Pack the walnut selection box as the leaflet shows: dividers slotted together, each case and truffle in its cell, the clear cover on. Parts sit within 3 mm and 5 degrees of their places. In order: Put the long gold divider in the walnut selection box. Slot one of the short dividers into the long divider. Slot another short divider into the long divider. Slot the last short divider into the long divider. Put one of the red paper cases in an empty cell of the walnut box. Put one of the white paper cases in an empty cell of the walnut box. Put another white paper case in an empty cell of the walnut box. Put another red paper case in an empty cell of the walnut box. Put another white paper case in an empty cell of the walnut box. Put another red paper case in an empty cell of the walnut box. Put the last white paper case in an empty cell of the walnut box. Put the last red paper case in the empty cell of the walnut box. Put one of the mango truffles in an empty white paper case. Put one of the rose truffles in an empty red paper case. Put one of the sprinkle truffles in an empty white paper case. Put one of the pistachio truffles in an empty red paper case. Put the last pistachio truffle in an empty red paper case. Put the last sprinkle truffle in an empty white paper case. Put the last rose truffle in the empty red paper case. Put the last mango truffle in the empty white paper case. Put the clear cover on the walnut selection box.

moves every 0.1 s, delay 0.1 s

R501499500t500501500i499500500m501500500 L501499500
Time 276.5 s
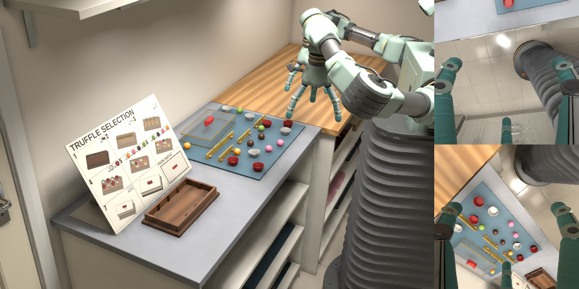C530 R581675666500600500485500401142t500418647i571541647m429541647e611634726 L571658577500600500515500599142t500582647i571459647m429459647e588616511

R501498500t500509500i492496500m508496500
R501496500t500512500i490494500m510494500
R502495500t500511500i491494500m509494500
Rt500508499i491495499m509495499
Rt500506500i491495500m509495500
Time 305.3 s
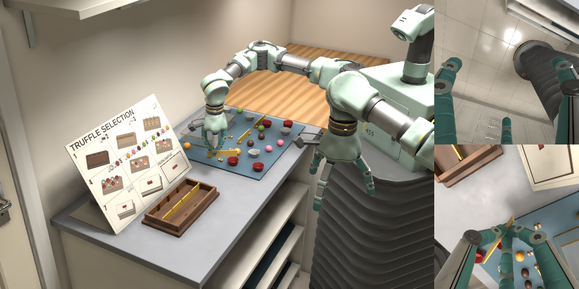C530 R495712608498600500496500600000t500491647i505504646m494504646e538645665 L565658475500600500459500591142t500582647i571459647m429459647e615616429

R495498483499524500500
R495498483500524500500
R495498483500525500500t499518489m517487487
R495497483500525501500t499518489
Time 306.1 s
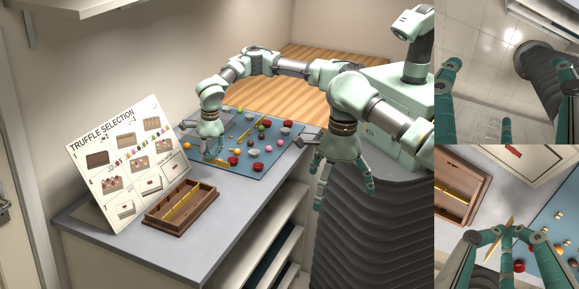C530 R491712597497600501551501586000t500491647i505504646m494504646e531647656 L565658475500600500459500591142t500582647i571459647m429459647e615616429

R495498483500524501500t498518489
R495498483500525500500t498518489
R495498483500525500500t498518489
R495498484500525500500t498518489
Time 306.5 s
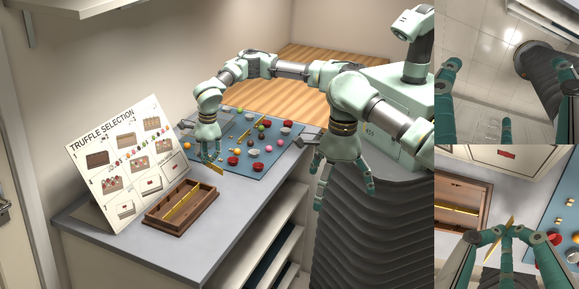C530 R489712591497600501573501569000t500491647i505504646m494504646e528648651 L565658475500600500459500591142t500582647i571459647m429459647e615616429

R495498484501524501500t498518489
R496498484501524501500t498518489
R495498483501524501500t498518489i482486485
R495498483500525500500t498518489
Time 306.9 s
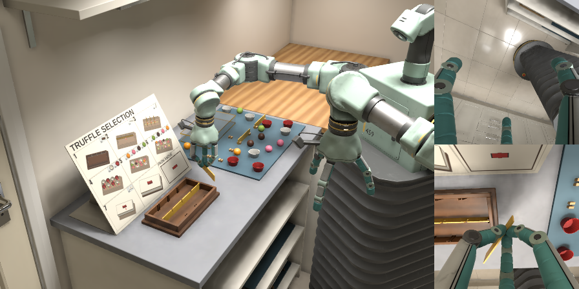C530 R487711586497600503589501546000t500491647i505504646m494504646e525649645 L565658475500600500459500591142t500582647i571459647m429459647e615616429

R495498483500525500500t498518489
R495499484500525500500t498518489
R496499484500525500500t498518489
R495498484500524501500t498518489
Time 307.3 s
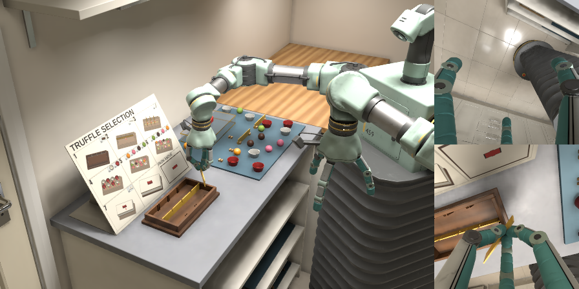C530 R485711580498600504598501519000t500491647i505504646m494504646e523650639 L565658475500600500459500591142t500582647i571459647m429459647e615616429

R495498484501524501500t498518489
R495498483501524500500t498518489
R495499483501525500500t498518489
R495499483500525500500t498519489
